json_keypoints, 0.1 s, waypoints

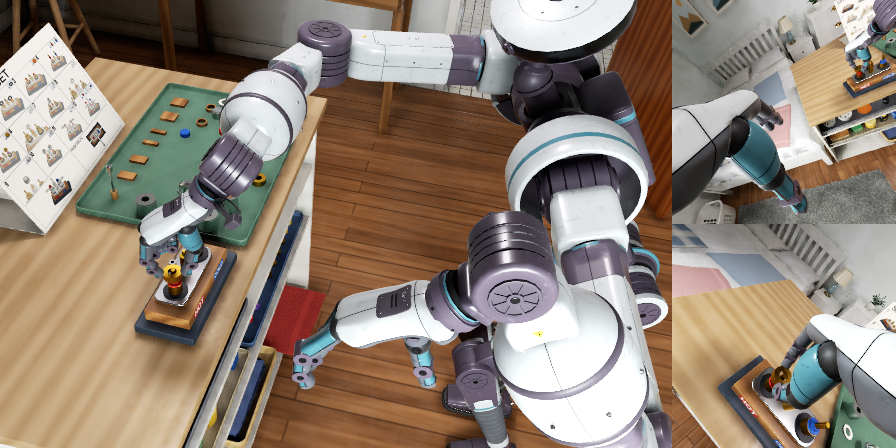R 797 308 968, 0 -1 -100, 98 20 0, 14, tips 21 35 153, 23 84 155, 9 55 79. L 451 679 1228, 1 0 -100, -100 0 -1, 119, tips 21 14 152, 30 -130 154, 6 -130 154. Camera 505 1171 1927, 0 -73 -68, -100 -6 6
{"right": {"points": [796.6, 309.2, 1088.5, 779.9, 305.1, 968.5, 813.3, 311.8, 968.4], "thumb": [21.3, 35.0, 152.9], "index": [22.6, 84.1, 154.6], "middle": [8.6, 55.0, 78.8]}, "left": {"points": [450.3, 679.5, 1348.4, 381.5, 679.1, 1228.0, 520.5, 679.1, 1228.9], "thumb": [21.4, 13.5, 151.9], "index": [29.9, -129.6, 153.6], "middle": [5.8, -130.1, 154.5]}}

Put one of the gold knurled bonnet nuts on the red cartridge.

{"right": {"points": [796.6, 307.9, 1077.4, 787.2, 305.3, 957.3, 806.8, 309.1, 957.4], "thumb": [21.8, 46.4, 150.9], "index": [23.9, 73.0, 152.2], "middle": [8.6, 55.0, 78.7]}, "left": {"points": [450.6, 679.2, 1348.5, 381.4, 679.1, 1228.3, 520.4, 679.2, 1228.7]}}
